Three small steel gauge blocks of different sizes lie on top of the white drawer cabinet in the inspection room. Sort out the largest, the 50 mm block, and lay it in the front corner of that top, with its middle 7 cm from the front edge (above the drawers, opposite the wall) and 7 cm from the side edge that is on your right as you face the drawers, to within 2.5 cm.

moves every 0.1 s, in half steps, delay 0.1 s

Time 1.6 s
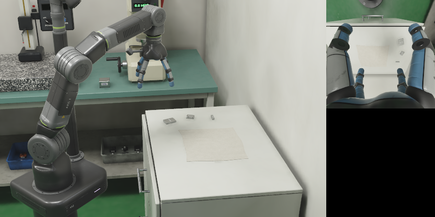C526 R495671663500600500564500577150t500414647i586500647m500586647r414500647e427636608

hold
R503506507500494500500t500506500i494500500m500494500r506500500
R507514519500486500500t500512500i489500500m500489500r511500500
R514528536500474500500t500511500i489500500m500489500r511500500
R520540552500464500500t500509499i490500499m500490499r510500499
R526554566500456500500t500506500i489500500m500489500r511500500
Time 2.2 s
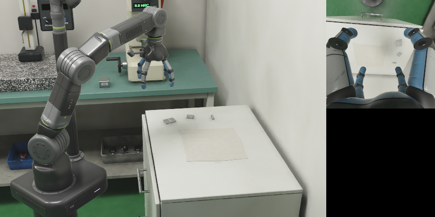C526 R497675668500600500553500585130t500427647i573500647m500573647r427500647e432638609

R529564575500454500500t500505500i489500500m500489500r511500500
R529572578500454500500t500505500i488500500m500488500r512500500
R529574578500454500500t500507500i489500500m500489500r511500500
R528578577501454498500t500508500i489500500m500489500r511500500
R526582573501454498500t500508500i495500500m500495500r505500500
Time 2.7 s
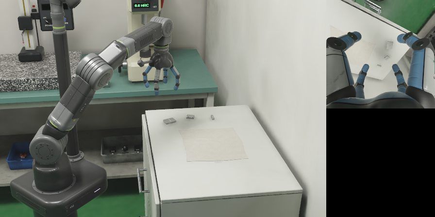C526 R503688683500600499524501597107t500435647i558500647m500558647r442500647e444644614

R525586567501454498500t500508500i495500500m500495500r505500500
R523588562500452500500t500509500i495500500m500495500r505500500
R522592556500454500500t500504500i499500500m500499500r501500500
R520596549500454500500t500506499i486500498m500486498r514500498
R515594539501454498500t500502500i498500500m500498500r502500500
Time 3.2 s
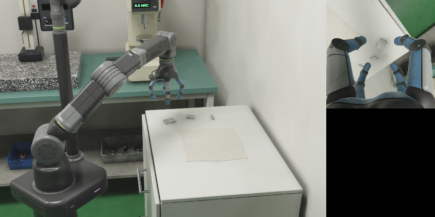C526 R508709698500600499486501599087t500447647i550500647m500550647r450500647e456657624

R511588529501454498500t500506499i492500499m500492499r508500499
R507576519501458498500t500502501i505500501m500505501r495500501
R504566512500464500500t500501500
R503550507500474500500
R502534504i502500500m500502500r498500500
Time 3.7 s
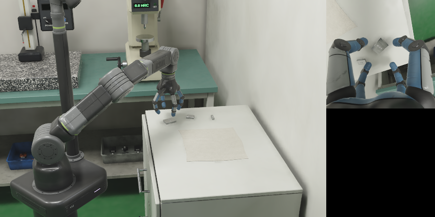C526 R510726702500600500457500590083t500450647i549500647m500549647r451500647e461663625

R500520500
R500510500
hold
hold
hold
R503510499t500503500i496500500m500496500r504500500
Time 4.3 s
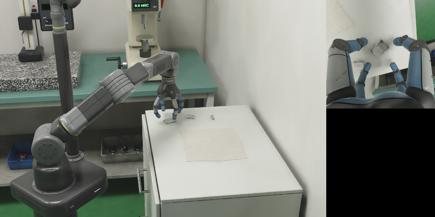C526 R510729702500600500455501589084t500450646i550500647m500550647r450500647e462663625

R507522497500502500500t500509500i491500500m500491500r509500500
R507532497t500503500i496500499m500496499r504500499
R504534498t500512498i482500496m500482496r518500496
R502532501500502500500t500503500i497500500m500497500r503500500
R501528498t500504501i497500501m500497501r503500501
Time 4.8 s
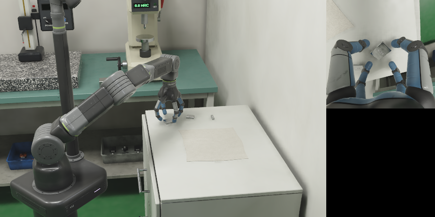C526 R511733702500600500456501590069t500457646i542500646m500542646r458500646e463665624

R500522500t500506499i493500499m500493499r507500499
R500514500t500517495i476500492m500476492r524500492
R500508500t500500501i501500500m500501500r499500500
Rt500494502i508500502r492500502
Ri510500503m500515504r490500503
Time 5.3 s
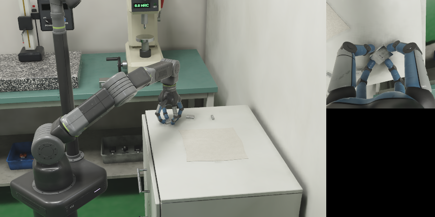C526 R511737702500600500457501590044t500469645i532500645m500528644r468500645e464666624

Rt500493501i508500502m500507502r492500502
Rt500496501i507500502m500505502r494500502
Rt500502500i501500501m500500501r500500501
Rt500505500i497500501m500496501r504500501
Ri496500500r505500500
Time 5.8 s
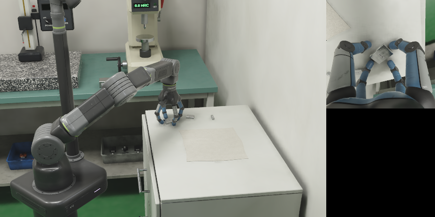C526 R511737702501600500457500590059t500462647i538500646m500537646r462500647e464666624

Rt500505500i495500500m500495500r506500500
Rt500505500i494500500m500494500r506500500
Rt500505500i495500500m500494500r506500500
Rt500505500i495500500r506500500
Rt500505500i495500500m500494500r506500500
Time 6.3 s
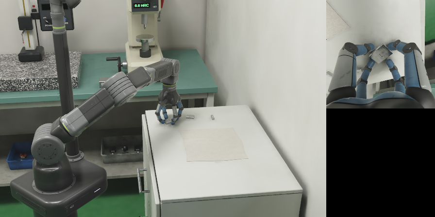C526 R511737702500600500457500590045t500470647i533500647m500531647r468500647e464666624

Rt500505500i499500500m500494500r501500500
Rt500505500m500494500r501500499
Rt500505500m500494500
Rt500505500m500497500
Rt500502499i496500499m500496499r505500499
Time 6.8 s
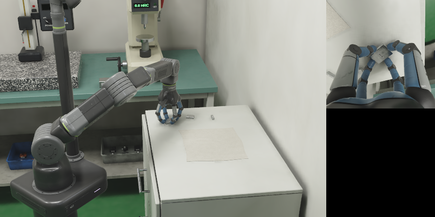C526 R511737702500600500457500590032t500476647i532500647m500525647r468500647e464666624

Rt500505497i490501497m500491496r511500497
Rt500509495i485500494m500485493r516500494
R501508498500500500500i484500494m500485493r516500494
R501506498
R501500498i486500495m500486494r515500495
R501492498
R501480498
R500468500
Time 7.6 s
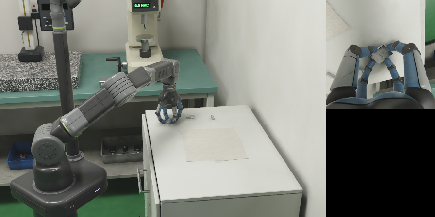C526 R511737702500600500457500590030t500478646i531500646m500524646r470500646e464666624

R500462500
R500466500
R500474500
hold
hold
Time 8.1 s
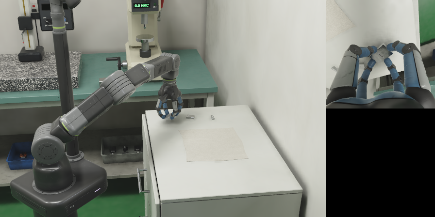C526 R511730702500600500457500590030t500478646i531500646m500524646r470500646e462664624

hold
hold
R499494480
R500486457
R502480422e489470434
R503480399
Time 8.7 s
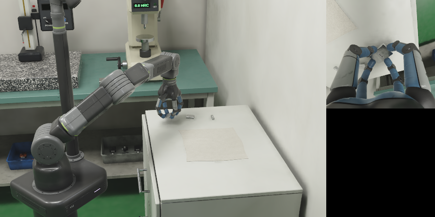C526 R511729699500600500457500590030t500478646i531500646m500524646r470500646e462662622

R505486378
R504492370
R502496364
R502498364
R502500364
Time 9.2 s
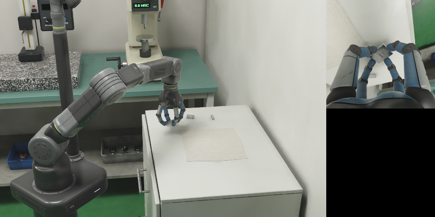C526 R512726671501600500457500590030t500478646i531500646m500524646r470500646e453652599

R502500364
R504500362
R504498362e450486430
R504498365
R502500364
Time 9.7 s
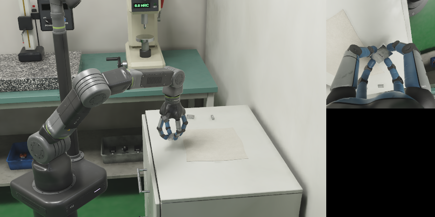C526 R513726644501600500457500590030t500478646i531500646m500524646r470500646e444648586

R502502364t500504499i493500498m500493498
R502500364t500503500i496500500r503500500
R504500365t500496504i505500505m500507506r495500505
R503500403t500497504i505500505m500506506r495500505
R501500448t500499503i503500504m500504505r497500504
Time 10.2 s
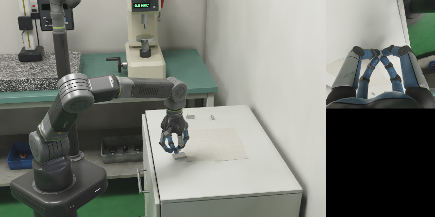C526 R514726612500600501457500590012t500485645i519500644m500513644r482500644e432647572

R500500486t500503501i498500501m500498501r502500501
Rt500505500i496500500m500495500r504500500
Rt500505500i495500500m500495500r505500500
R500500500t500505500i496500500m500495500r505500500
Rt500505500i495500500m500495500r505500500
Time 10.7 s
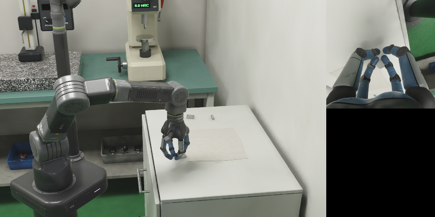C526 R514726608500600500457500590006t500489647i517500647m500511647r484500647e431647571

Rt500505500i495500500m500494500r505500500
Rt500505500i495500500m500495500r505500500
Rt500498502i504500503m500501502r499500501
Rt500483506i530500508m500521506r468500508
Rt500451507i564500503m500548507r428500500
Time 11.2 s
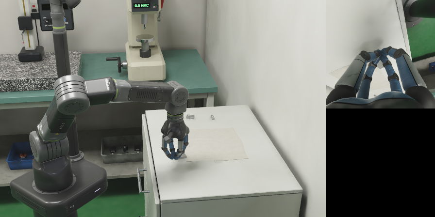C526 R514726608500600500457500590000t500493648i514500648m500508648r488500648e431647571

Rt500436501i584500488m500570499r408500484
Rt500443495i568500481r427500476
Rt500465492i540500481r462500481
Rt500484495i517500489m500519494r485500489
Rt500492497i510500493m500510496r492500493
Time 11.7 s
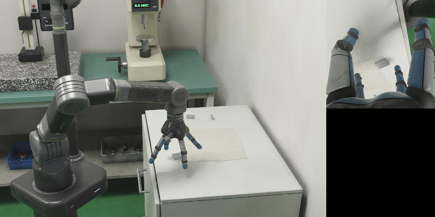C526 R514726608500600500457500590143t500419649i604500638m500578650r393500636e431647571

Ri509500492r493500494
Rt500504500m500499499
R501502503t500513500m500492500
R502502508m500488500
R503504514500502500500t500510499m500489499
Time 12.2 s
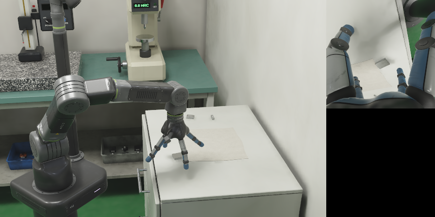C526 R514726609500600500457500590141t500423648i610500633m500580647r386500630e431647572

R504504519t500506499m500490499
R505506525500504500500t500505500m500489500
R505508528t500504500m500488500
R506510531500504500500t500505500m500487500
R506510533t500507500m500488500
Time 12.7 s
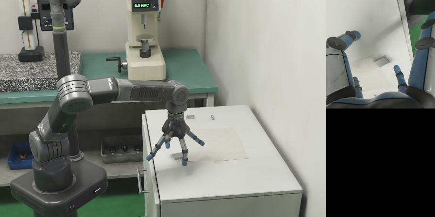C526 R515727613500600500458500591116t500432647i610500633m500564647r386500629e434647573

R507510536t500508500m500488500
R506510533500502500500t500508500m500488500
R506508531t500508500m500488497
R505508528500504500500t500508500m500488493
R505506528t500508500m500489490
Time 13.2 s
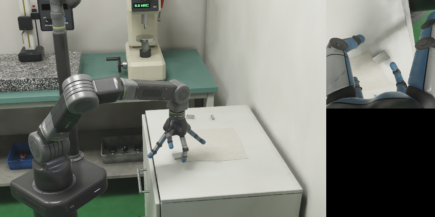C526 R516729620500600500460500592087t500443647i610500633m500546646r386500629e438648576

R506506523501504498500t500510500m500494494
R504506519t500512495m500495494
R503506517500504500500t500512491m500497496
R503504514t500511489
R502502511t500504495
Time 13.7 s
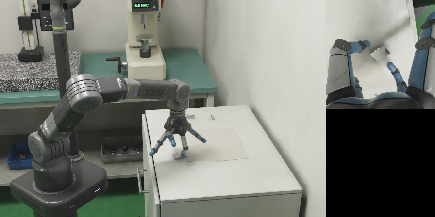C526 R517731625501600500462500593058t500460642i610500633m500534635r386500629e440649578

R502502508t500503496
R500502507t500502498
Rt500502500i504500496m500497499
Rt500502502i502500498m500494498r502500502
Rt500501500i505500496m500498499r500500499
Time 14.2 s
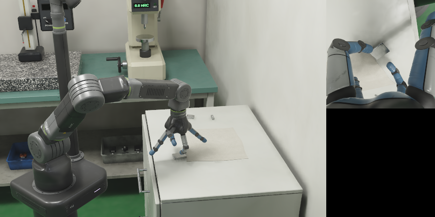C526 R517731627500600500463500593050t500466635i610500633m500533634r386500629e441649579

Rt500502497i505500496m500499499
Rt500504495i504500497m500496498r501500500
Rt500501498i503500497m500500499r497500498
Rt500501500i500500499m500497499r497500497
Rt500499500i502500498m500503501r494500494
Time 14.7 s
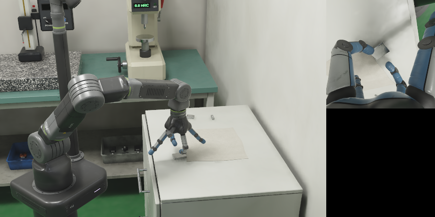C526 R517731627500600500463500593042t500470633i613500631m500528631r390500633e441649579

Rr496500496
Rt500500499i503500498
R502502501500502500500i504500496
R503510502500506500500i503500497
R507520504500512500500i502500498
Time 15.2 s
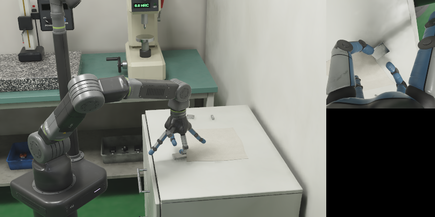C526 R517731627500600500463500593045t500469632i613500631m500530632r389500633e441649579

R507528504500514500500
R505532503500512500500
R502530504
R500526500
R500520500
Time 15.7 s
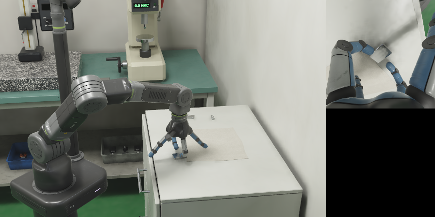C526 R518737627500600500471500596045t500469632i615500629m500530632r389500633e444651579

R500514500
R500510500
hold
hold
hold
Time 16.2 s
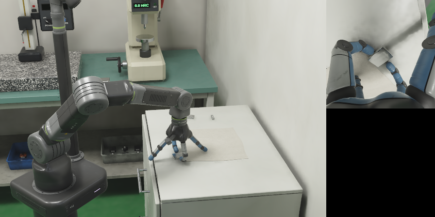C526 R518740627500600500471500596045t500469632i615500629m500530632r389500633e445652579

R500502500
R500504500t500501500m500498500
Rt500503500m500496500
Rm500495500
Rt500505500m500495500
Rt500505500m500495500
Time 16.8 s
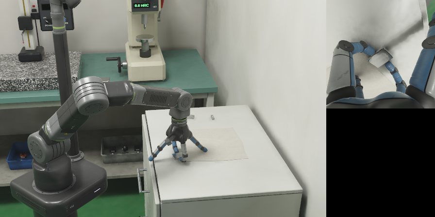C526 R518740627500600500471500596039t500472632i615500629m500527632r389500633e445652579

Rm500495500
Rt500503500m500495500
Rt500500499i499500501m500498499r496500497
Rt500502498i496500503m500496497r498500498
Rt500504497i494500505m500493495r502500502
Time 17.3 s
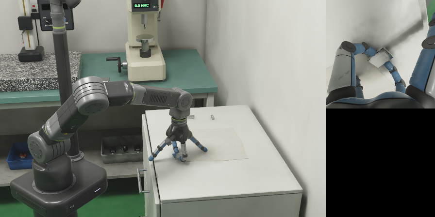C526 R518740627500600500471500596032t500475632i615500629m500523633r388500632e445652579

Ri494500505r506500505
R500494500t500505497i494500505m500492496r506500505
R500486500t500505498i494500505r506500505
R500480500i493500505r508500506
R500476500i493500504
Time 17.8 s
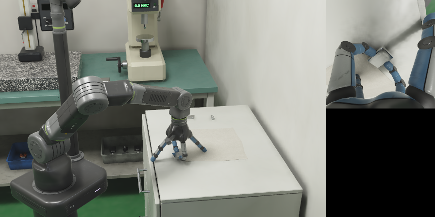C526 R518739627500600500471500596030t500476632i606500636m500522632r394500636e444651579

R500476500i493500504
R500474500i493500504r502500501
R502472501i493500504
R500472500i493500504
R500480500
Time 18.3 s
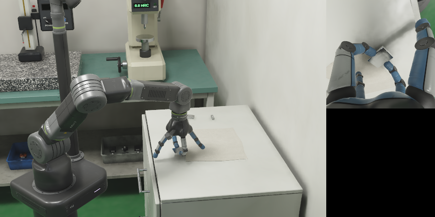C526 R518734628500600500471500596030t500476632i595500643m500522632r402500642e443650580

Ri496500502r497500498
hold
hold
R498496482
R496492459
R493488425e467494466
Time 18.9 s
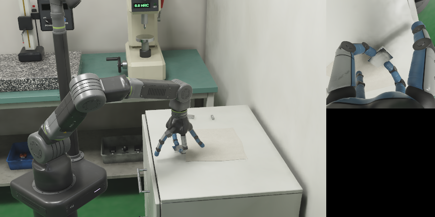C526 R518732626500600500471500596030t500476632i591500645m500522632r403500642e441649579

R490488404
R489492384
R487496376
R489500374
R486502377
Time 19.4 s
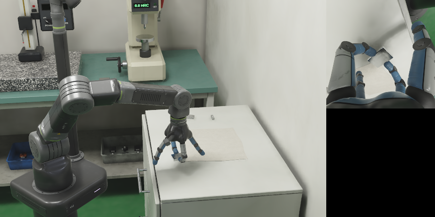C526 R516730604500600500471500596030t500476632i591500645m500522632r403500642e431648570

R488504388
R489510398
R493522418
R493534435
R495540461
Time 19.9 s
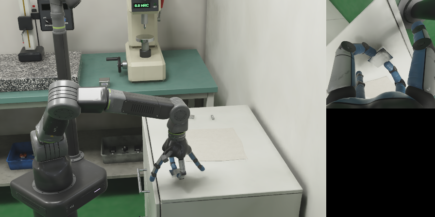C526 R514732583500600500471500596030t500476632i591500645m500522632r403500642e426649565

R497542479
R500534493
R501526498
R500514500
hold
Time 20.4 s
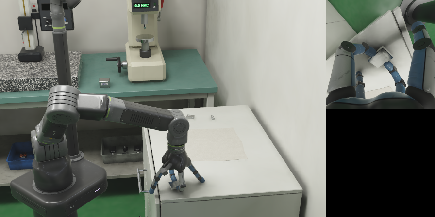C526 R514739577501600500471500596030t500476632i591500645m500522632r402500642e426651562

hold
hold
hold
R500508500
R500510500t500504498i499500500m500494497
Rt500501499m500498499r499500500
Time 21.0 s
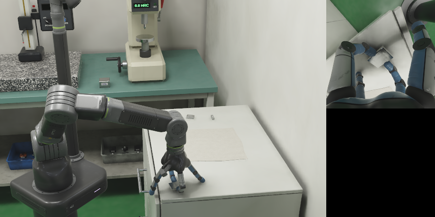C526 R514740577503600501471500596030t500476632i590500645m500522632r401501641e425651562

R499508502t500499500i501500500m500501500
Rt500499500i501500500m500501500
Rt500498500m500502500r499500499
Rt500497500m500502500r498500499
Rt500494500i505500497m500506500
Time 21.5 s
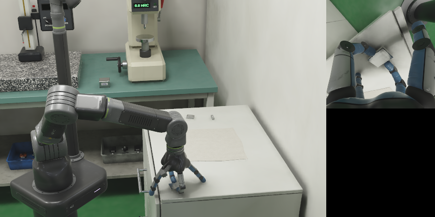C526 R514740577503600501471500596034t500474632i591500645m500524632r397501639e426651562

Ri513500492m500507500r495499496
R500502500499500504500t500497500i514500492
Ri516500490r496499497
Ri512500491r493500494
R499498502i508500493r492500493
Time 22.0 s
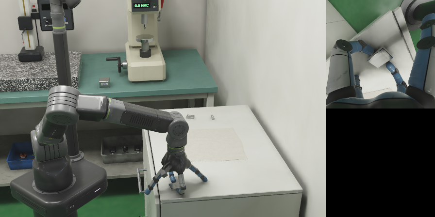C526 R513741577501600501471500596046t500469632i608500635m500531632r390500634e426652561

R500496500i504500496r495500495
R500494500
R502492501i504500496
R500492500r498500498
R500490500
